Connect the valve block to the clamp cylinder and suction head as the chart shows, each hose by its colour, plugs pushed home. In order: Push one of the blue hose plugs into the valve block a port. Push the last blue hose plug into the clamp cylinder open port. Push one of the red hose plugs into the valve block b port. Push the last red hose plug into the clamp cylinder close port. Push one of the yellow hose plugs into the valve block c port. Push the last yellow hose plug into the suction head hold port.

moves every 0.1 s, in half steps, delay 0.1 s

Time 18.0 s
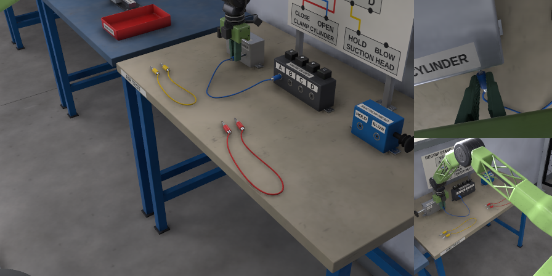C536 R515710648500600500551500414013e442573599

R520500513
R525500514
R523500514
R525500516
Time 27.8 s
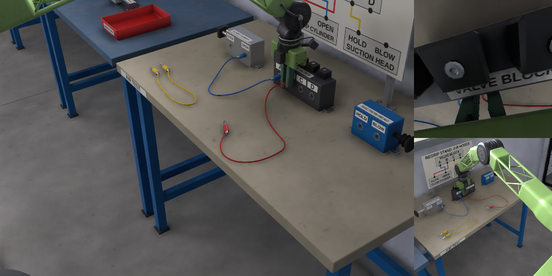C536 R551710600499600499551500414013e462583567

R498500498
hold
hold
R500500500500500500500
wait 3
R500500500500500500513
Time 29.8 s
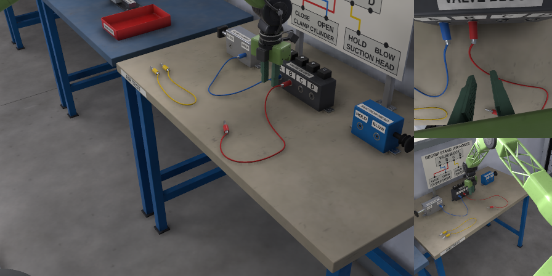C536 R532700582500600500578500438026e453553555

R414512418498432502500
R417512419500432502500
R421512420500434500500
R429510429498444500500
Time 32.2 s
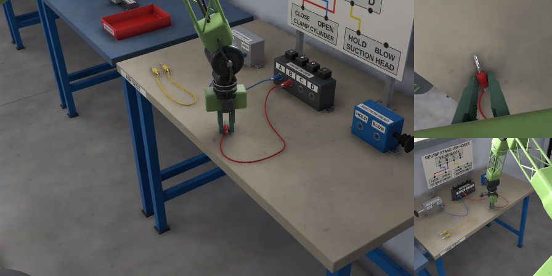C536 R503718553500600500600500509014e455550543

hold
hold
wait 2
R500470500500504500500
R499440506500508500500
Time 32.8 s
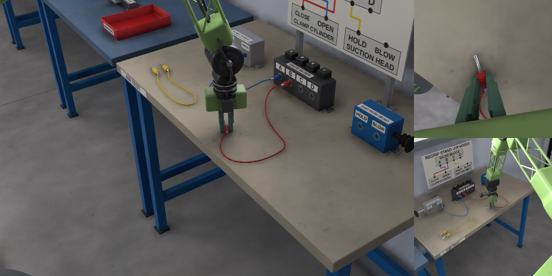C536 R503717553500600500600500509013e454548542

R495428529500514500500
R490438559500520500500
R487460590500528500500
R483480611500532500500
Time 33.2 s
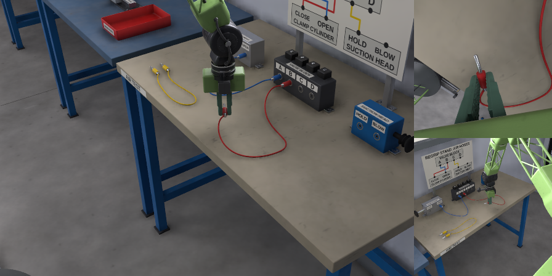C536 R501703562500600500600500496013e446538550

R483496623500534500500
R481500623500534500500
R479500622500534500500
R481502623502534500500
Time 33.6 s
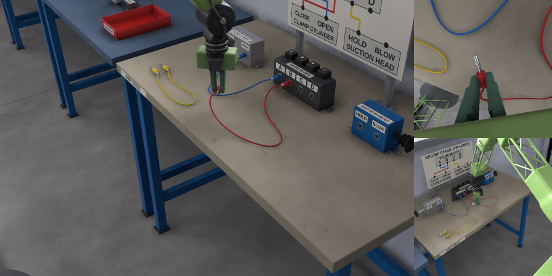C536 R497702588500600499596500471013e441540568

R481502625502534500500
R481500623500534500500
R481502623500534500500
R481502623500532500500
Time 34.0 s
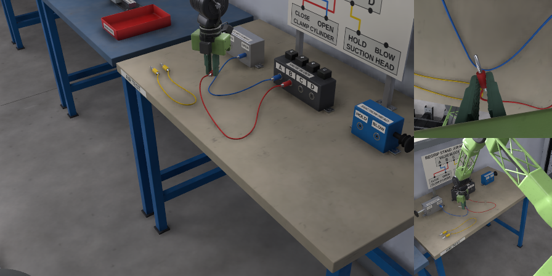C536 R493702616500600499585500447013e435545586

R481500623502532500500
R483502623502534500500
R487504622500534500500
R495510621500532500500
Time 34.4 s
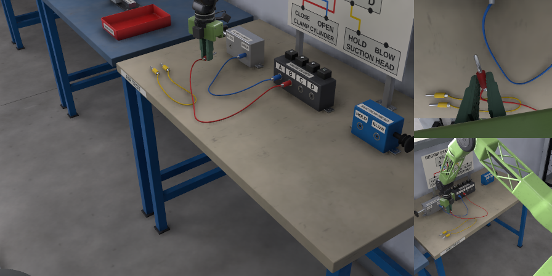C536 R490702643500600499568500427013e429552601

R513522607502528500500
R532528590502522500500
R539530558502514500500
R534526533
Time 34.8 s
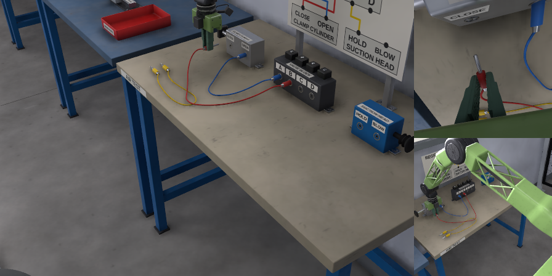C536 R494707665499600499553500415013e430567612

R520512513
hold
R500500500500500500500
hold
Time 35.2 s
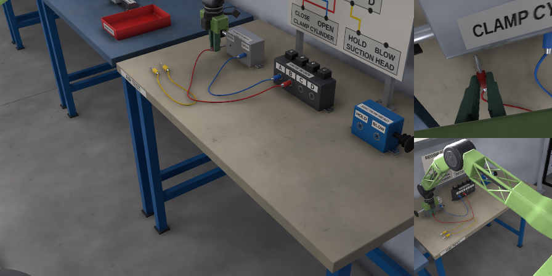C536 R497709667500600500552500415013e431570612

hold
hold
R509498492
R514500487
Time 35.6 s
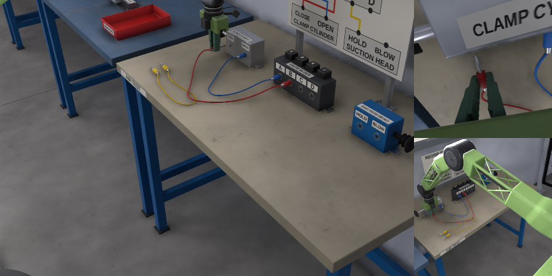C536 R497710667499600500552500415013e431570612

R514500489
R513500496
R512500500
R513500504
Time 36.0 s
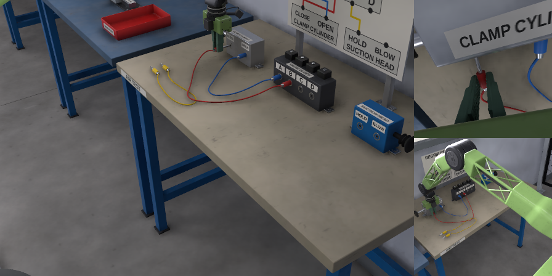C536 R501709666499600500552500415013e433571611

R514500508
R516500511
R520500513
R520498513
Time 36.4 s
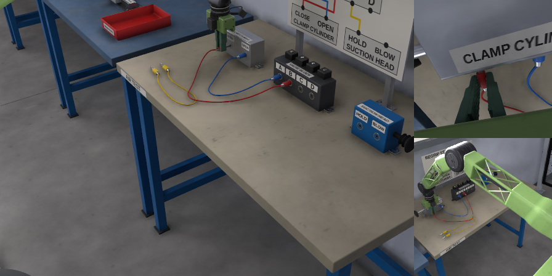C536 R504710667499600499552500415013e434575611

R523500514
R522500512
R523500514
R520500513
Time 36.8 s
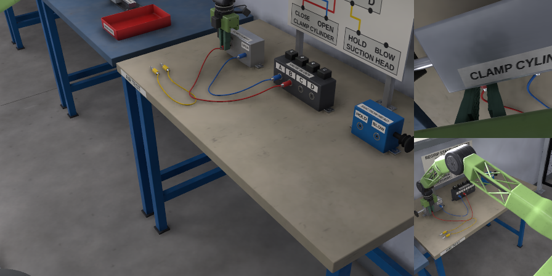C536 R507710669499600499552500415013e435579612

hold
hold
R505500503
R500500500
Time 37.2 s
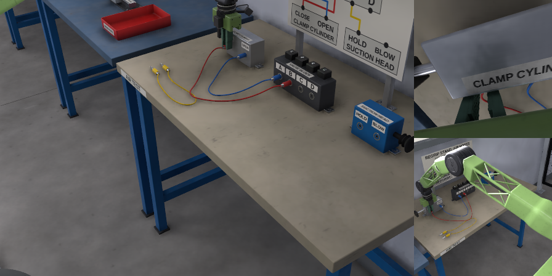C536 R508709670498600499552500415013e435579612

R498500498
hold
hold
R500500500500500500500
hold
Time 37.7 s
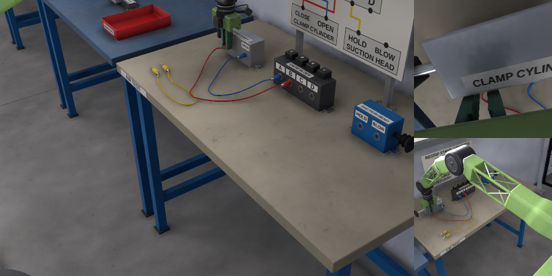C536 R508710670499600500552500415013e435579612

hold
hold
R500500500500500500512
hold
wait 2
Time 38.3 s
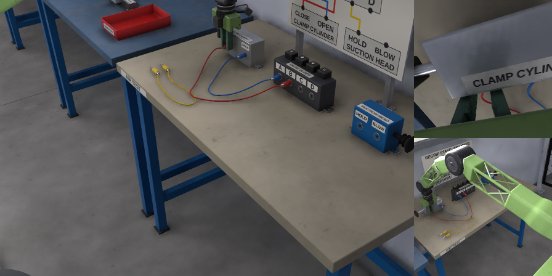C536 R508710670499600500552500415025e435579612

R498490498
R491464495
R474444488500498500500
R448448479500486500500
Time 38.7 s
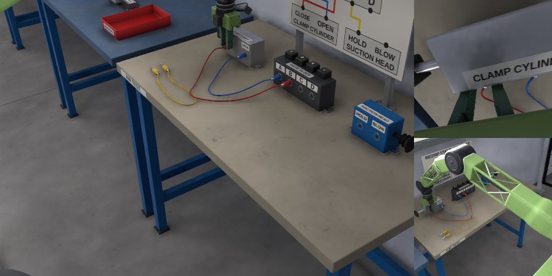C536 R507705669500600500552500415025e433571611

R428468472498468500500
R420490469498442500500
R418504472500422500500
R418510472500416502500
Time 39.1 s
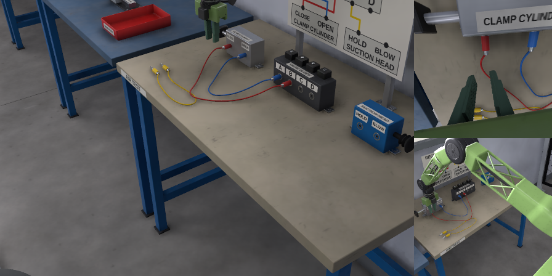C536 R491699663500600499577500436025e425556609

R418510472500416502500
R420510469500414500500
R418510470500414500500
R418510472498416500500
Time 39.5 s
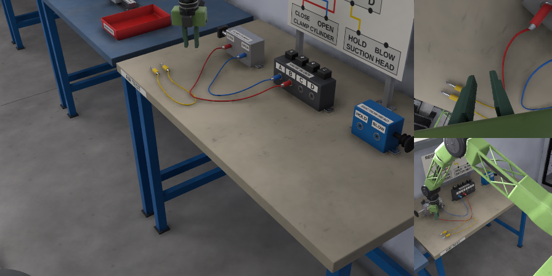C536 R473702657501600500600499496025e418546610

R420512473498418500500
R429510476500434502500
R444506479500456502500
R467504487500478500500
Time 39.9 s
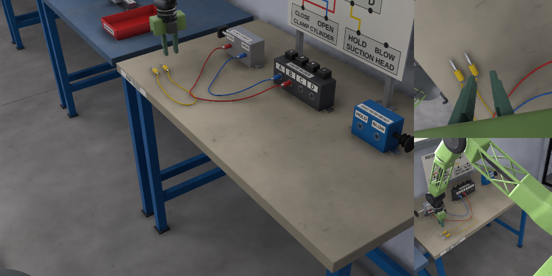C536 R457704652500600500588499548025e413541611

hold
hold
R500500500
R500502500
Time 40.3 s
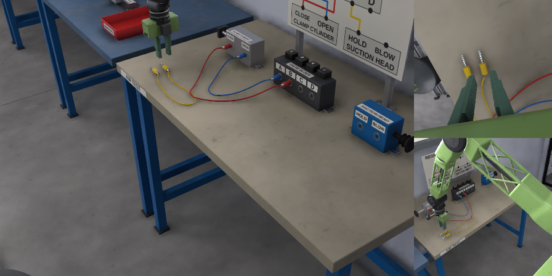C536 R454704651500600500585499553025e412540611

R504520497
R507540495500504500500
R506550497
R502544500
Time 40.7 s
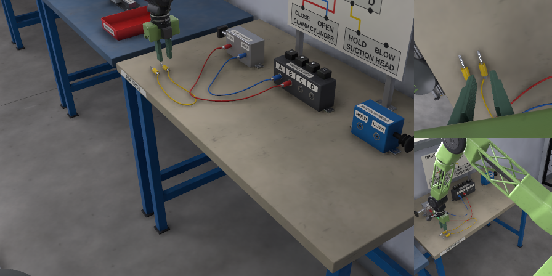C536 R455710650500600500585500552025e415546613

R500536500
R500530500
R500518500
hold
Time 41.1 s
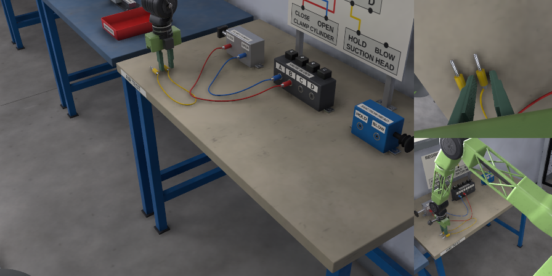C536 R455717650500600500586500552025e417551614

hold
R498500500500500500474
hold
R500500500
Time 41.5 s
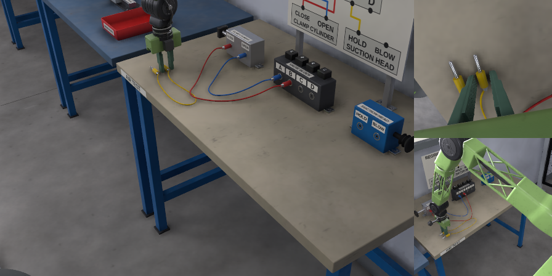C536 R455718650500600500586500552018e417551615

hold
hold
hold
R500470500500504500500
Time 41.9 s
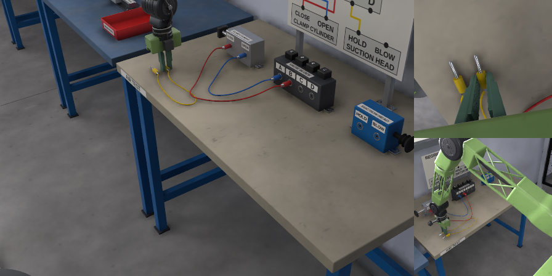C536 R455718650500600500586500552013e417551615

R504440497500510500500
R521428480500520500500
R544438462498530502500
R569460443500538502500
